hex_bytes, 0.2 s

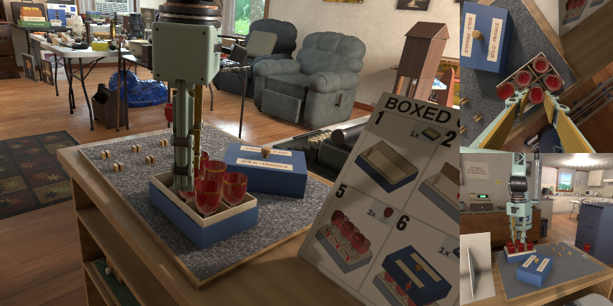R -55 263 514, 1 100 0, -10 0 -99, 42. Base. Camera 1169, 3 40 92, 100 -7 0

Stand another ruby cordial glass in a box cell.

801803804800800800AE9800800800
